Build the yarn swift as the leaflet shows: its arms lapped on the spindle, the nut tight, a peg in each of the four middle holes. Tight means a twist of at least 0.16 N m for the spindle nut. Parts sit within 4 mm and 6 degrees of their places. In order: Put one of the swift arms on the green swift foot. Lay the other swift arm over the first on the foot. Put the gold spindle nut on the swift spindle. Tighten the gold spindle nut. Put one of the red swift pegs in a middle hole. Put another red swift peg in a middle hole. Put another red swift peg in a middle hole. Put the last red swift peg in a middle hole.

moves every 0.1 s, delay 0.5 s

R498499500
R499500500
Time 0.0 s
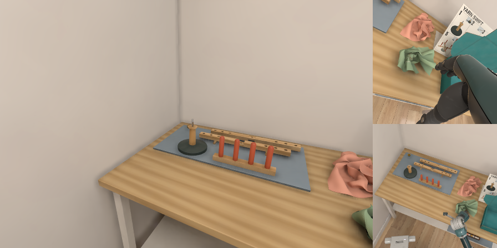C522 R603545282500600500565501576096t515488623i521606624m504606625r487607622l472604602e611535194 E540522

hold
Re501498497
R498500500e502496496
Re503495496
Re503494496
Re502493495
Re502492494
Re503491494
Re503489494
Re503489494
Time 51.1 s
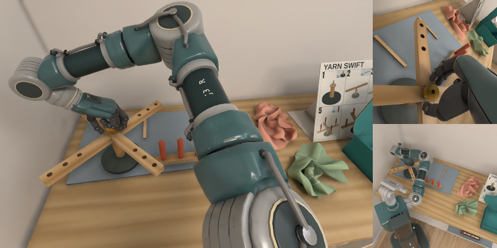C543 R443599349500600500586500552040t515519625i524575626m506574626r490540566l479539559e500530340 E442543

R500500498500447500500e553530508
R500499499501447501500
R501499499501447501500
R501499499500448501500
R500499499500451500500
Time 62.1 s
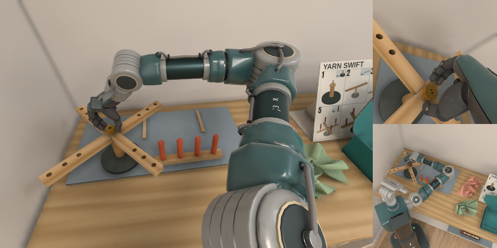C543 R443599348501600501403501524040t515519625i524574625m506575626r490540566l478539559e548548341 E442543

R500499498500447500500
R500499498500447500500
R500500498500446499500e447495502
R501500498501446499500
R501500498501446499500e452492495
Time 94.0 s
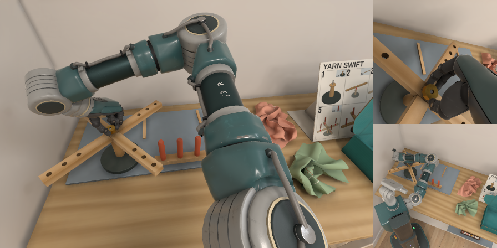C543 R443600349500600501555499583018t507530623i525563625m506563624r490543556l478542551e507536343 E442543

Rt500499500i500501500m500501500
Rt500498500i500501500
Rt501498500i500502500m500501500
Rt501498500i500502500m500502500
Rt503495501i500506500m500505500r500499501l500499501
Rt506491501i499509500m500510500r500499502
Rt506493501i499507500r500499505l500499504
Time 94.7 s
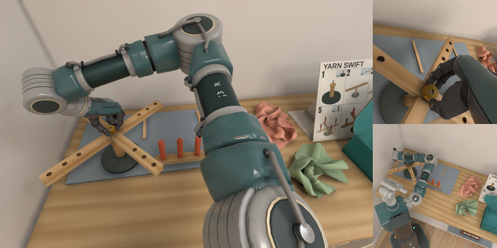C543 R443600349500600501557499582021t505529623i525565626m506564625r490543556l478542551e507536343 E442543

Rt505496500m500504500r500499504
Rt503499500r500499507l501499506
Rt502500500
Rr500499505l501499504
Rr500500502
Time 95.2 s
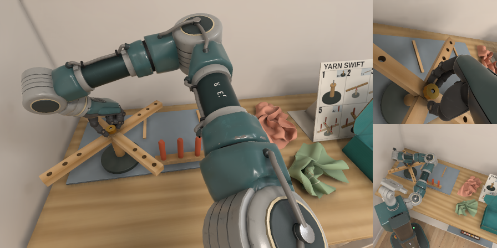C543 R443600348500600501557499582033t509523624i525571626m506570625r490542557l478541551e507536343 E442543

R501499499500499500500
R501499499500493500500e505497500
R500498498500488500500
R500498498500489500500
R500499499500492500500
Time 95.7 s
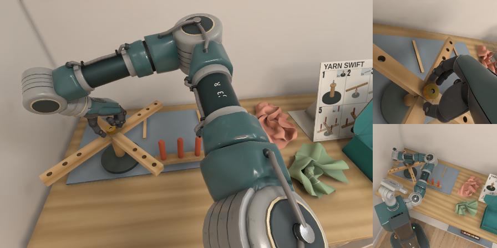C543 R443600348500600501557499582041t514519624i524575626m506575625r490540565l479539559e507536343 E442543

hold
hold
hold
Rt501505500i499493499m500495500
Rt501511500i499487499m500489500
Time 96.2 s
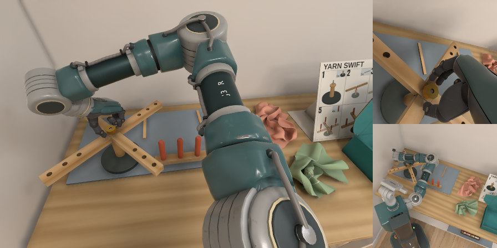C543 R443599348500600500546500589041t514519624i524575626m506575625r490540566l479539559e510535343 E442543

Rt501511500i499487500m500489500
Rt500510500i500489500m500488500
Rt500502499i500499499m500500499
Rt501513496i499495497m500496497r500500498l500500498
Rt502524492i498490496m499492495r500500497
Rt502518494i498492497m500493497l501500497
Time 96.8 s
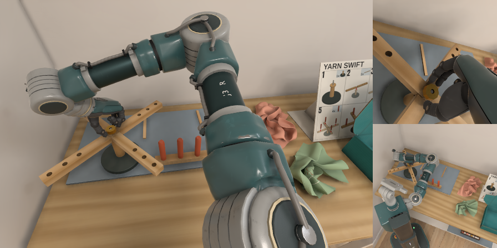C543 R443600348500600500543500590031t515524624i524568625m506570625r490540566l479539559e510535343 E442543

Rt502518495i498490497m500491497r500500497
Rr500500497l501501497
hold
Rr500500497l500500498
Rl500500498
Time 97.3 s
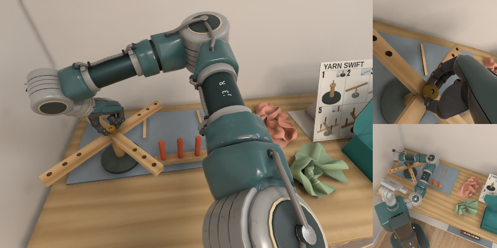C543 R443600348500600500543500590022t515529624i524565625m506565625r490540563l479539557e510535343 E442543

Rr500501497l500500498
R500499499500504500500
R500499499500510500500
R500498499500516500500r499501498l500501499
R500498499500520500500t503520494i498490497
R500499499500522500500t505522493i498489497m499490496r499501499l500501499e485495496
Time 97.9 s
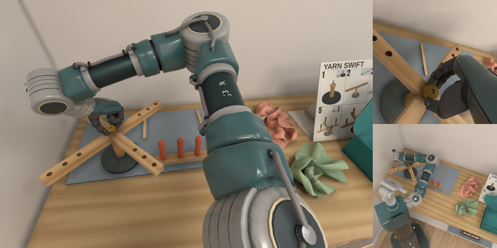C543 R443600348500600500543500590022t515528624i524565625m506565625r491540559l479540553e510535343 E442543

R501499498500522500500t508525491i498488496m499488495r500501499l500501499e485490494
R501499498500522500500t510526491i498488496m499486495
R502499498500522500500t512526491e487497496
R500498499500518500500i497487496r500501500
Rt513526491m500490496
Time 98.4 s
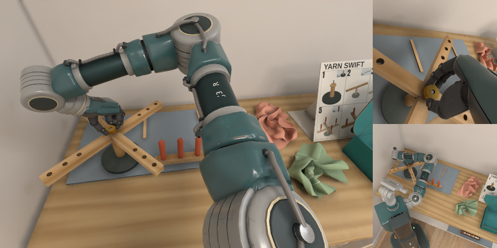C543 R443600349500600500567500574021t510528624i524563625m507566625r490542556l478541551e505535342 E442543

hold
R500499499t515526491i497486495m499489495
hold
Rt516526490
Rt509513497i498493498m500495498
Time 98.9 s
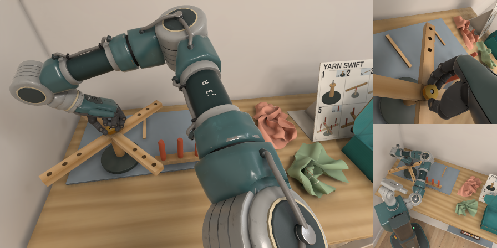C543 R443600349501600500587500550020t508529623i524564625m506563625r490543556l478542551e499532341 E442543

Rt499500500i500499500m501500500
Rt500499500i500501500m501501500
Rt500498500i500501500m501502500
Rt501498500i500502500m500502500
R500499499t501498500i500502500m500502500
Rt504494500i499506500m500506500r500498504l500499503
Rt505495501i499505500m500507500r500499503
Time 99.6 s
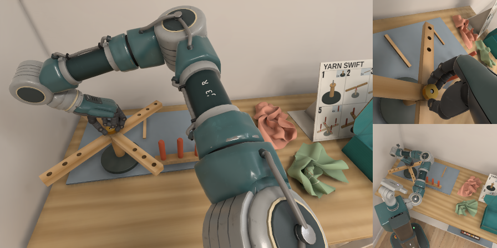C543 R443599348500600500587500550022t508528624i525565625m506564625r490543556l478542551e499533341 E442543

Rt505497501m500504500r500498507l501498506
Rr500500504l501499503
Rt502501500r500500504l500500502
Rr500500502l500500502
Rt501500500r500500502
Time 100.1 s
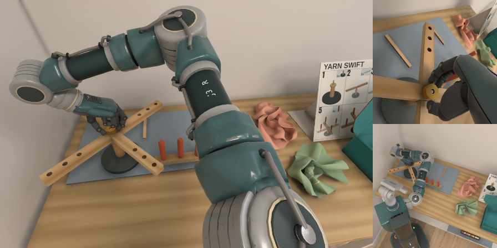C543 R443599349500600500587500550032t510523624i524570626m506570625r490542558l478541552e500532340 E442543

hold
R500493499r500499501l500500502
R500481499r500499501e501487496
R508475498501494500500r500499501e512478495
R523476497501483500500l501500501e532481500
R537483498500473500500r500500501e552494506
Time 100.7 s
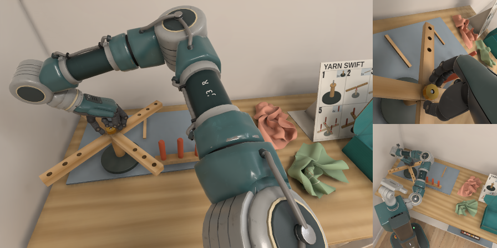C543 R443599349500600500587500550036t515522624i524572626m506572625r490541564l478539558e500532340 E442543

R545493500500466500500e565507508
R547501499500464499500e572523508
R547504498500464499500
R546504498500464500500
R545505497501464500500
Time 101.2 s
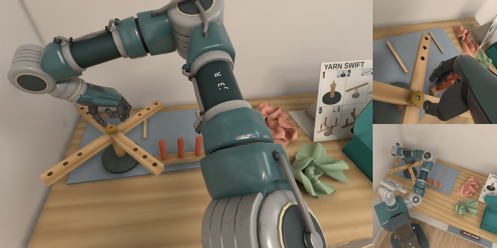C543 R449590348500600501578500563036t515522624i524572626m506572625r490540566l479539560e506526340 E442543

R543507497501465500500
R543508497500465499500e569581462
R545508498500465499500e565576446
R548509499501464499500
R547510499501465500500
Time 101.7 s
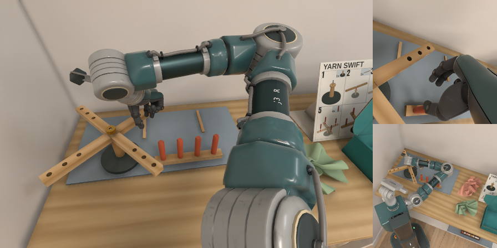C543 R473591348499600500522501597036t515522624i524572626m506572625r490540566l479539560e544539341 E442543

R543513498501467500500e531549433
R535514499501472500500e519535446
R523515500501482500500e509521464
R511513500500490499500
R503509499
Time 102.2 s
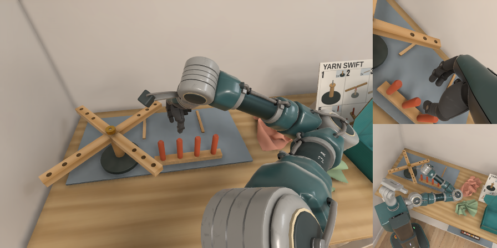C543 R496596347500600500459500591036t515522624i524572626m506572625r490540566l479539560e579578319 E442543

R500505499
hold
hold
R499500499
hold
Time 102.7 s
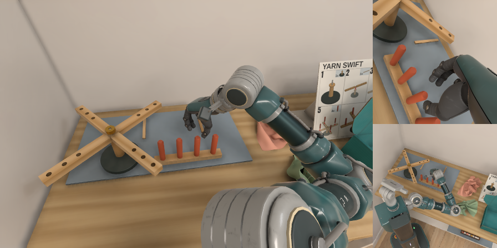C543 R510602347500600500429500570036t515522624i524572626m506572625r490540566l479539560e588594295 E442543

hold
hold
R498500500
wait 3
R500510499
R501520499e502509486
R501526499
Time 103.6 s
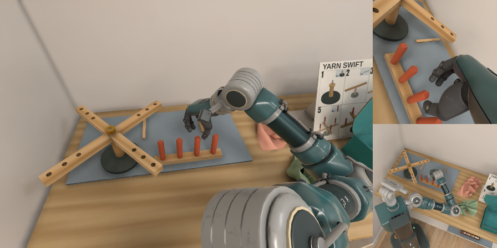C543 R509603347500600500429500570036t515522624i524572626m506572625r490540566l479539560e589594295 E442543

R500527499e506501484
R499525499e510491487
R499521499e510487491
R499515500e508488495
R500509500e506491497
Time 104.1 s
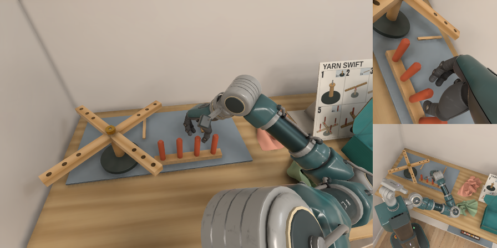C543 R510609347500600500429500570036t515522624i524572626m506572625r490540566l479539560e589595292 E442543

R499504500e504496498
R499501499e501498499
hold
hold
Rt500503500i500497500m500498500
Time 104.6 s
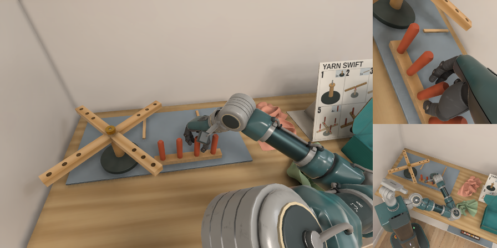C543 R510620347500600500429500570036t515522624i524572626m506572625r490540566l479539560e593592287 E442543

Rt500505500i500495500m500495500
Ri500495500
Rt500504500i500494500m500495500
Rt500504500i500494500m500495500
Rt500504500i500494500m500495500
Rt500504500i500494500m500495500
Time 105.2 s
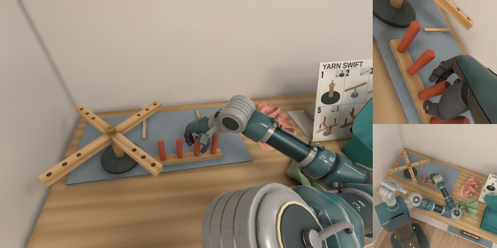C543 R510621347500600500429500570033t515523624i524571626m506571625r490540566l479539560e594591286 E442543

Rt500504500i500494500m500495500
Rt500504500i500494500m500495500
Rt500499500i500500499m500495500
Rt501506498i499497498m500499499r500500499l500500499
Rt501512497i499495498m500497498r500500497l500500497
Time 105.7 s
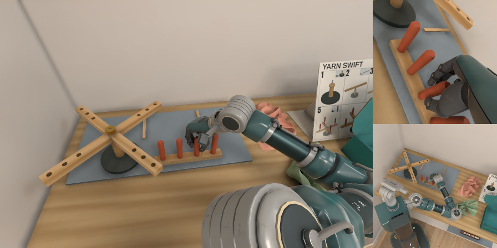C543 R510621347500600500429500570018t515530624i524562626m506563625r490540566l479539560e594591286 E442543

Rt501513497
Rt501511497m500496498r500500497l501500497
Ri499494498r500500497l501500498
Rm500495498r500500497l501500498
Rr500500497l500500498
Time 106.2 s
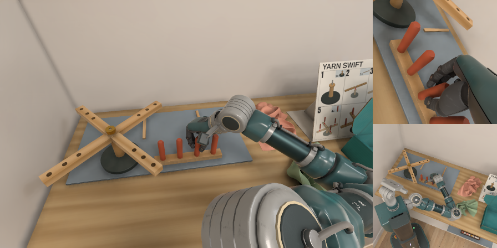C543 R510621347500600500429500570015t515529625i524559625m506559626r490540566l479539560e594591286 E442543

R499498500
R499488499r500500497l500500498
R498477500
R489469506r500501498l500501498e495492525
R478465514e487489542
R470466520e482483550
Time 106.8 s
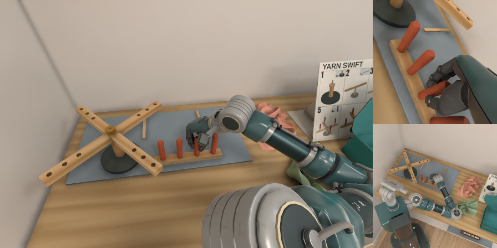C543 R510621347500600500429500570012t515532624i525558626m506560625r490540560l479540555e594591286 E442543

R466469521r499501499l500501499e479477550
R464471522e476475548
R463473523e474473544
R463474524r500501499e474471539
R463475523e472470535
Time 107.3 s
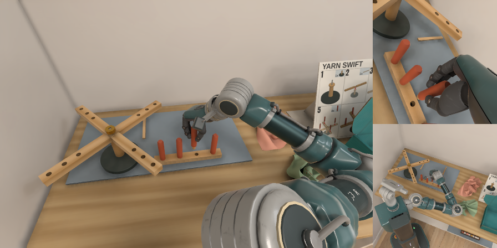C543 R506608351500600500429500570012t515532624i525558626m507560625r491541557l479540552e591587297 E442543

R463476523
R463476524
R465480522
R470486519501500501500t501511497i498494498m499494497r500501500
R479495513t502513496i498493498
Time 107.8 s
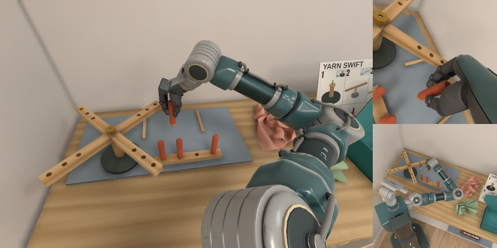C543 R487594363501600500429501570012t515532624i525558626m507560625r490542556l478541551e578572322 E442543

R488501508t502514496i498492498m500493497
R495504503
R499504500i498492497
R500503498
R500501498
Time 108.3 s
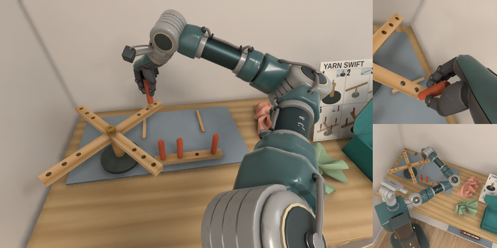C543 R469583375501600500429501570012t515532624i524558626m506560625r490542556l478541551e562557335 E442543

hold
hold
hold
hold
R502499498
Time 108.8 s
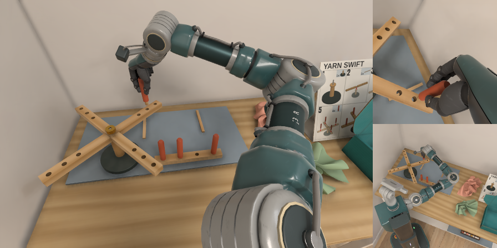C543 R465584378500600500429500570012t515532624i524558626m507560625r490543556l478541551e560555337 E442543

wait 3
R500503497499500501500
R500506496498500502500
R501507497498500502500
R501504498
hold
R500500498
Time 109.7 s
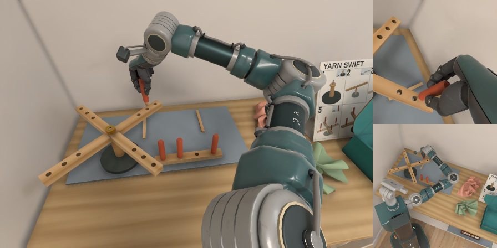C543 R466585378500600500429500570012t515532624i524558626m507560625r490543556l478541551e560555336 E442543

hold
hold
R501502498500500501500
R501504498
R501505498
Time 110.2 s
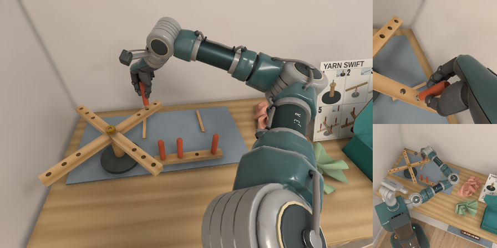C543 R466587377498600498429500570012t515532624i524558626m507560625r490543556l478541551e561556336 E442543

R500505499
hold
hold
hold
R500503498
R500506498
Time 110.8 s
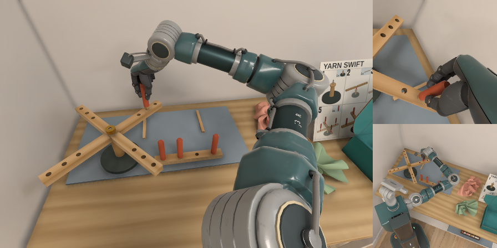C543 R466589377497600498429499570012t515532624i524558626m507559625r490543556l478541551e562557336 E442543

R501507498
R501504498
hold
hold
hold
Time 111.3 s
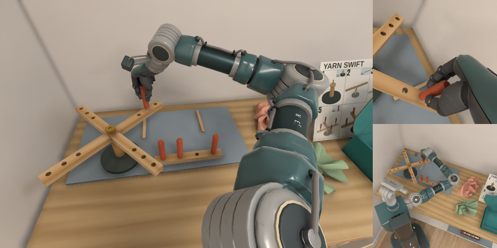C543 R466592377497600498429499570012t515532624i524558626m507559625r490543556l478541551e562557335 E442543

R500499499t501507498i499496499m499497499
Rt501500500i500499500m500499500
Rt500499500i500501500m500501500
Rt500499500i500502500m501502500
Rt500498500i500502500m500503500
Rt500498500i500503500m500503500
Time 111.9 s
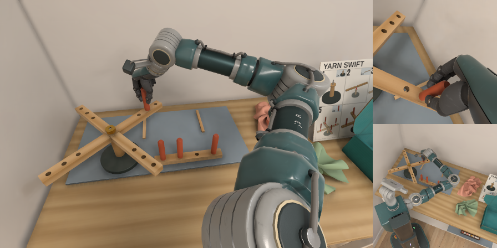C543 R466593377497600498429499570012t515532624i524558626m507559625r490543556l478541551e563557335 E442543

Rt500492500i500510500m500508500r500499502l500499501
Ri500511500m500509500r500498506l500498505
Rr500499505
Rr500499503l500499503
Rr500500502l501500502
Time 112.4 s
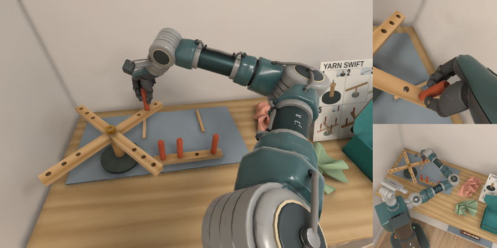C543 R466593377497600498429499570018t515529625i524561626m507562625r490543556l478541551e563557335 E442543

Rr500500502
Ri500500499r500500502l501500502
Rr500500502l500500502
Rr500500502
Rl500500502
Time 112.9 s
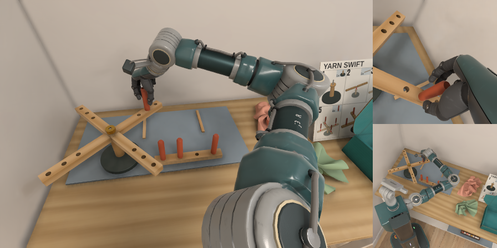C543 R466593377497600498429499570035t515522625i524572626m507572625r490541562l478539557e563557335 E442543

R500492498r500499501
R500480498r500499501
R501465496
R502455493500498500500
R507461482501495499500
R515480464501490499500
R521499452501486499500
R522511448501485499500e524526482
